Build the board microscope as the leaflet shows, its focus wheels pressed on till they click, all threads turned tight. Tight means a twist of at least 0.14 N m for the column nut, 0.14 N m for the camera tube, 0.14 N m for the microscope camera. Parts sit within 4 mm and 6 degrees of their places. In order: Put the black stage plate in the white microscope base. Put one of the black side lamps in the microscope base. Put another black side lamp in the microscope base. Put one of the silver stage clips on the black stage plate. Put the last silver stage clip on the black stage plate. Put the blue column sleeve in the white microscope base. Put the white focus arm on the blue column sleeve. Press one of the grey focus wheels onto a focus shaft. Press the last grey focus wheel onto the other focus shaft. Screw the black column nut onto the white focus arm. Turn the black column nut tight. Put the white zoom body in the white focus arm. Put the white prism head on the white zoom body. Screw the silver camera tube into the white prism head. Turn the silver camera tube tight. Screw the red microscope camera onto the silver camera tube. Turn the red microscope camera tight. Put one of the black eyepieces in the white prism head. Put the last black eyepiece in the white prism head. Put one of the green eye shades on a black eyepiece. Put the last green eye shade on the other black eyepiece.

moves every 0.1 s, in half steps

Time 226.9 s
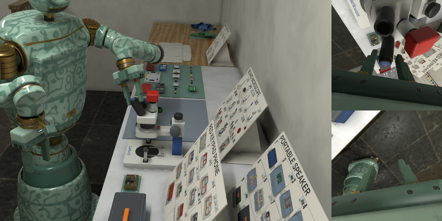C526 R418650463500600500455500411053e348607476 L479645559527584453583455467043e493625646

L488464524
L482452537500498503500
L487460554501490511500
L497482573504478524500
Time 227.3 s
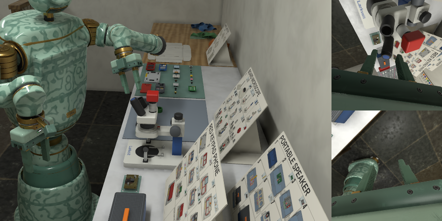C526 R418650463500600500455500411053e348607476 L476637568525585454587459472043e495616651

L509510587507466536500
L517534594509456546500e499506590
L519550593514450550500
L522558590516448549500
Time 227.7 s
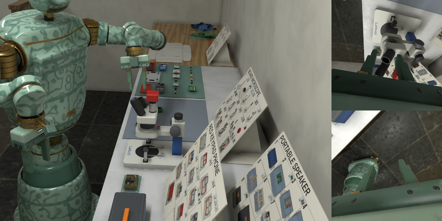C526 R418650463500600500455500411053e348607476 L480644587508594467600492501043e495616669

L525562587519446546503
L527562584523444545500
L526564583526444541500
L525564580529444537500
